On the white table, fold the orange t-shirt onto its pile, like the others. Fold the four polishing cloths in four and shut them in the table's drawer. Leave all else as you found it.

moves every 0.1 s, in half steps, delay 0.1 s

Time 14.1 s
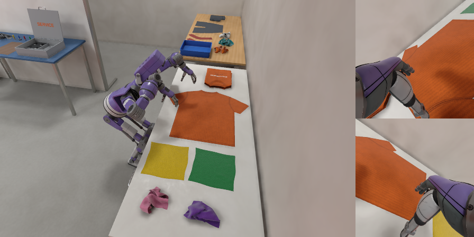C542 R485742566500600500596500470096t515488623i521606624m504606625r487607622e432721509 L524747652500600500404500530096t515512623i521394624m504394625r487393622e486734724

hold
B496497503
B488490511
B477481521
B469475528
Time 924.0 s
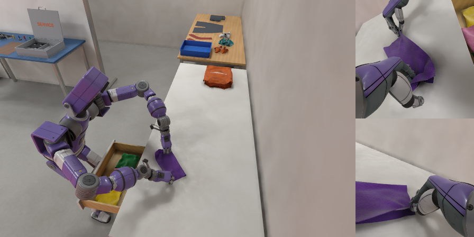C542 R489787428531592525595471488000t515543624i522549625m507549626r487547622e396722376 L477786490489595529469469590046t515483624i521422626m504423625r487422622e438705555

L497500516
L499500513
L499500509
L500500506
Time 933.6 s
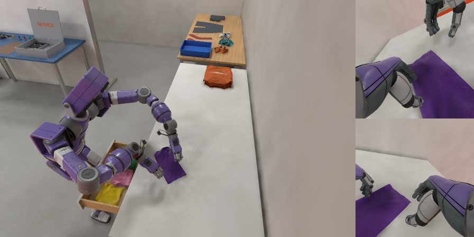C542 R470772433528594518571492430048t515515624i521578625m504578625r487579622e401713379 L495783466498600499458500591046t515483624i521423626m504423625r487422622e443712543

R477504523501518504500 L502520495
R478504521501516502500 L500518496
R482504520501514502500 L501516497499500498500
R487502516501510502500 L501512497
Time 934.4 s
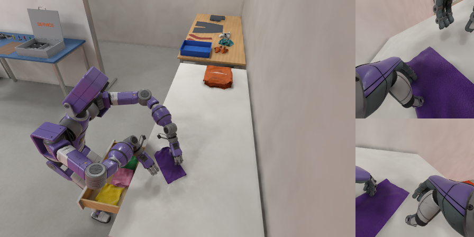C542 R464773439528595514560494420048t515515624i521578625m504578625r487579622e405715385 L496788465500600499457501590046t515483624i521423626m504423625r487422622e443714541

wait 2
L500502500
L500504500
R500500500500502500500 L500504500
L500504500
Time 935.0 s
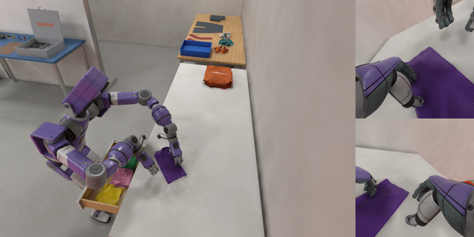C542 R464773439528595514560494420048t515515624i521578625m504578625r487579622e405715385 L496789465500600499457501590046t515483624i521423626m504423625r487422622e443714541

L500504500
hold
L500504500
hold
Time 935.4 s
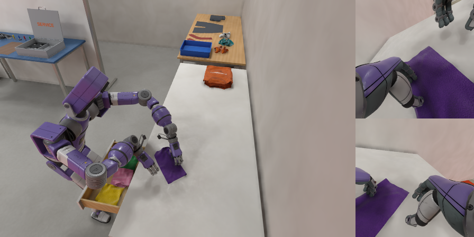C542 R464773439528595514560494420048t515515624i521578625m504578625r487579622e405715385 L496789465500600499457501590046t515483624i521423626m504423625r487422622e443714541

hold
hold
L498504501t500495500i500505500m500505500r500505500
L498504501497500499500
L499506503497500497500i500505500m500505500r500505500
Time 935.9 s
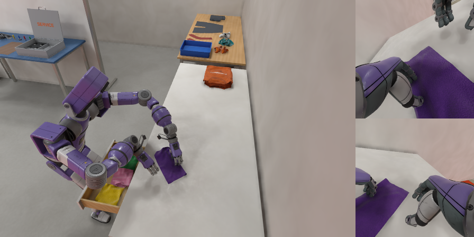C542 R464773439528595514560494420048t515515624i521578625m504578625r487579622e405715385 L496790465500600498457502590040t515481624i521426626m504426625r487425622e443715541

L501506502497500497500t500496500i500504500m500504500r500504500
L500508500497500499500m500501500r500506500
Lt500492499i500504499m500502499
Lt500489498i500505499m500502499r500505500
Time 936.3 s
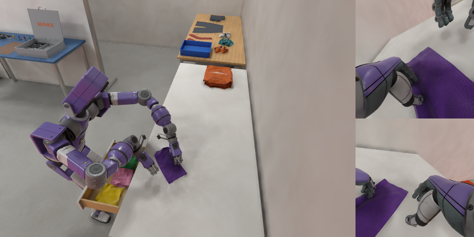C542 R464773439528595514560494420048t515515624i521578625m504578625r487579622e405715385 L496790465502600497457503590035t515479624i521430625m504429625r487431622e443715542

Li500505499m500503499
Lt501493499r500502500
Li500503500m500502500r500502500
Lt500499500i500501500r500502500
Lt500501501r500502500
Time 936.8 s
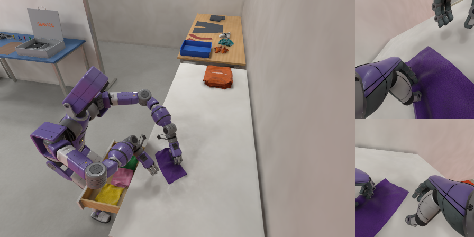C542 R464773439528595514560494420048t515515624i521578625m504578625r487579622e405715385 L496790465502600497457504590022t515471623i521435625m504433624r487436622e443715542

Lt500498500i500502500m500502500r500502500
Lt501495500i500503500m500502500
Li500504499m500503500
Lt501494499r500502500
L500508500501500502500t500494499i500504499m500503500r500502500
Lr500502500
Lm500502500r500502500
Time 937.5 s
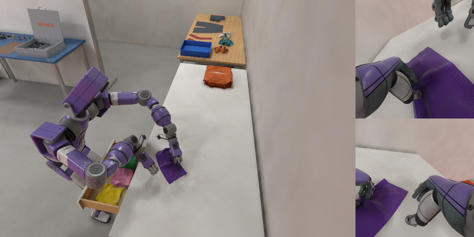C542 R464773439528595514560494420048t515515624i521578625m504578625r487579622e405715385 L496790465501600497457503590013t515466623i521439624m504436624r487439622e443715542

Lt500497499i500502500r500502500
Li500502500m500502500r500502500
Li500502500
Lr500501500
Lt500499500r500501500
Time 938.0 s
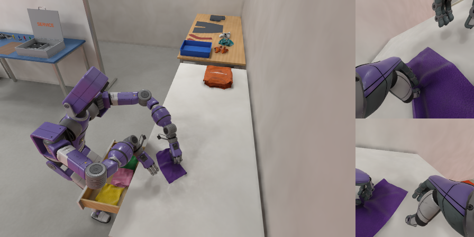C542 R464773439528595514560494420048t515515624i521578625m504578625r487579622e405715385 L496790465501600497457503590007t515463622i521442624m504439624r488442622e443715542

Lt501496499i500502500m500502500
L498506501499500498500t502485495i500509498m500505499
L498506501497500497500t504474488i499515494m501508497r500501500
L499508503t503475488i499515494m501508497r500502500
L499510503498500501500i499516493m501508497r500503500
L500508504498500501500t503477488
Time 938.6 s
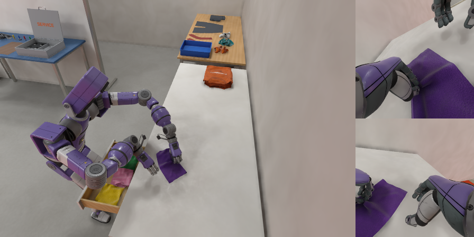C542 R464773439528595514560494420048t515515624i521578625m504578625r487579622e405715385 L496790465503600495457506590000t516458621i520443624m505442624r488443622e443716543

Lt503476488i500517493m500509497r500502500
L499510503i499518493
Lm500509496r500502500
Lt502475487i498519492m500510496
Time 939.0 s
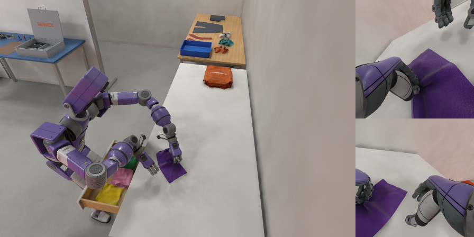C542 R464773439528595514560494420048t515515624i521578625m504578625r487579622e405715385 L496790465503600493457507590000t516457621i521443624m504443624r488446622e442716543

Lr500502500
Lt503474487
Lm501510496
L499508503t502475487m501510496r500501500
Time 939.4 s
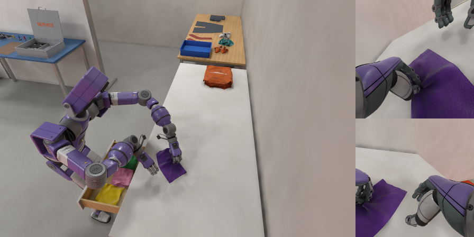C542 R464773439528595514560494420048t515515624i521578625m504578625r487579622e405715385 L496790465503600493457507590000t518456621i527445624m504443624r488448622e442716543

hold
Lt502475486m500511495r500501500
Lr500501500
Li492518492
R503502501 L501508502501502502500
R502502506498500501500 L501506502501502504500t502474486
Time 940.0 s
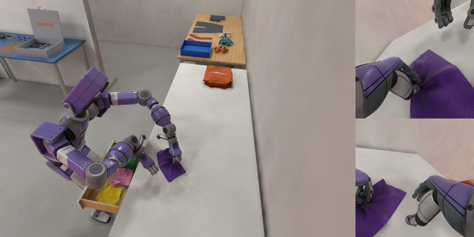C542 R464773439528595514560494420048t515515624i521578625m504578625r487579622e405715385 L496790465503600493457507590000t518456621i528446624m503444625r488449622e442716543

R503504509499500503500 L501504502502502506500i491516493m501511495r500501500
R504504511499502503500 L501502502501504508500
R503506514499502503500 L503500501502506510500
R504506516499502503500 L503496501502506510500m501512495r500501500
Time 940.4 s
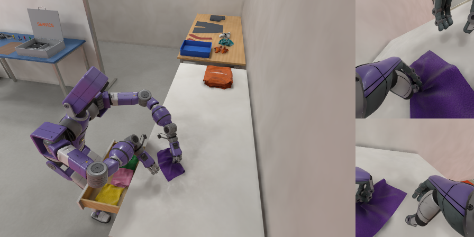C542 R465773441527595513559494419048t515515624i521578625m504578625r487579622e407716388 L496789465498600494459505591000t516454621i527449624m503444625r488450622e443718542

R506506515500502504500 L503494501500506513500t504475487i493515493
R504504516499502503500 L502494499500504511500
R504506516499502503500 L502494499500504511500i495517492r500501500
R504506516499502503500 L503494501500506511500t508475486i500519490m503513494
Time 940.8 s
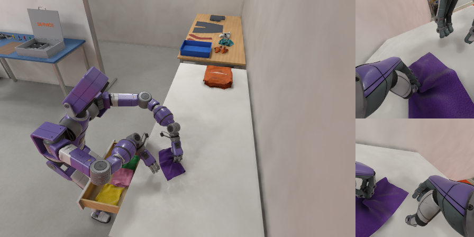C542 R466775444525596512558495419048t515515624i521578625m504578625r487579622e410716392 L496788465490599494463501593000t511452621i518447625m501444626r487451622e443720539

R507506512499504503500 L503496501497506510500r500502500
R507506514500502504500 L502496499495504508500i499518491
R507506514500502504500 L500496500495504508500
R507506514499502503500 L501496502495504510500
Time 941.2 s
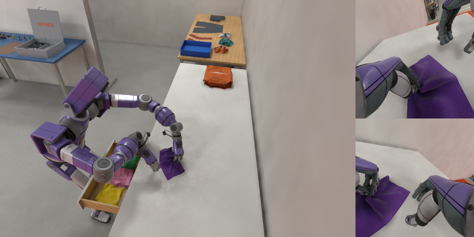C542 R467776447523597511557496418048t515515624i521578625m504578625r487579622e412717396 L496787466483598492466501594000t512453621i522450624m503443627r487452622e443722536

R509508512499502503500 L503496501493504511500
R509508514500502504500 L503496501493504509500
R511508513500502504500 L502496499495504508500
R511506513499502503500 L500498500495504510500
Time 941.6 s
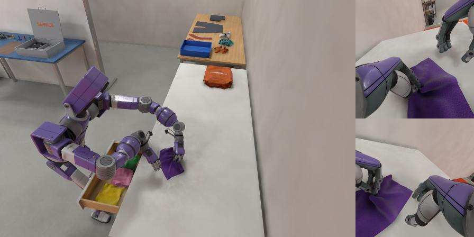C542 R469778450520597510555497417048t515515624i521578625m504578625r487579622e413718400 L496786466475596489469503595000t512453621i522451624m503443627r487452622e443724533

R511508513499502503500 L502498499495504510500
R510508511499502503500 L503498501495504508500
R510508511499502503500 L503498501495504508500
R510506509499502503500 L501500502496504508500i497516492
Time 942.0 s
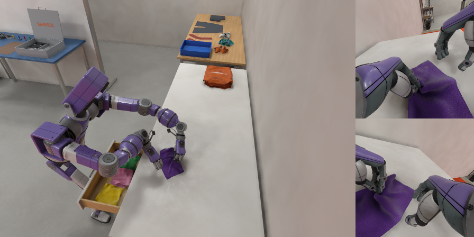C542 R471779453518598508554497416048t515515624i521578625m504578625r487579622e415719405 L497785466468594486471505596000t512453621i522451624m503443627r487452622e444726527

R508504505 L500500500498502505500
R505502502 L500500500497502503500
R503500503500500500500
hold
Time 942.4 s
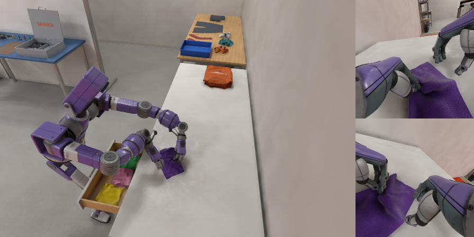C542 R472780454517598508553497416048t515515624i521578625m504578625r487579622e415719407 L496785466465592484473506596000t512451620i520455622m503443627r487453622e444727523

Lm502515493
R500500500
hold
hold
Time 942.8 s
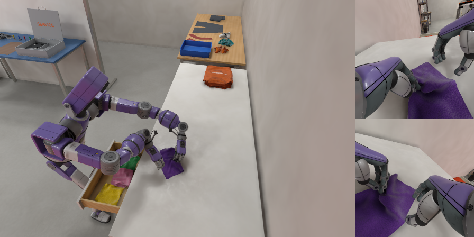C542 R472780454517598508553497416048t515515624i521578625m504578625r487579622e415719407 L496785466465592484473506596000t512451620i520454623m504443627r487453622e444727523

R501502504
R501504508501502502500
R502506516501504502500
R504508522501504502500
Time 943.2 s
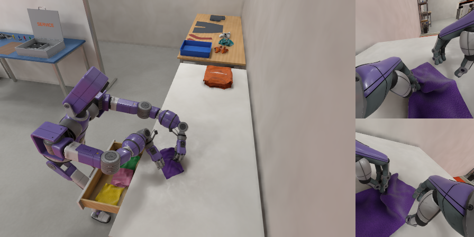C542 R473781456517598508552498415048t515515624i521578625m504578625r487579622e416720409 L496785466465592484473506596000t512451620i520454623m504443627r487453622e444727523

R506512523501506502500
R507516519501506502500
R506518517501504502500
R507518512499504503500
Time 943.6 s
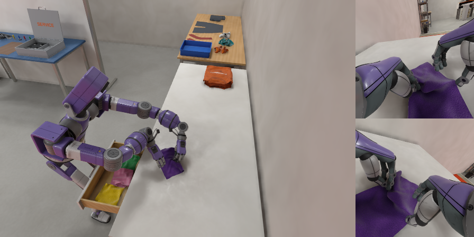C542 R474784460515599508549499413048t515515624i521578625m504578625r487579622e417722415 L496785466465592484473506596000t512451620i520454623m504443627r487453622e444727523

R506518511
R507520506499502503500
R506518504
R504512500500502500500
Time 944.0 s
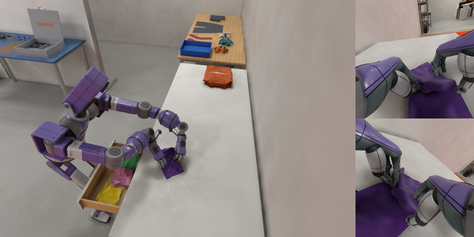C542 R475788462514599507548499412048t515515624i521578625m504578625r487579622e417724419 L496785466465592484473506596000t512451620i520455623m504443627r487453622e444727523

R503506501e500510504
R500502500e498510501
hold
hold
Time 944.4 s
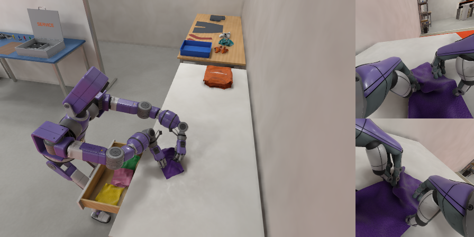C542 R476789462514599507547499412048t515515624i521578625m504578625r487579622e417726419 L496785466465592484473506596000t512451620i520454623m504443627r487453622e444727523

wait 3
R500502500
R500506500
R501508502
R501506502
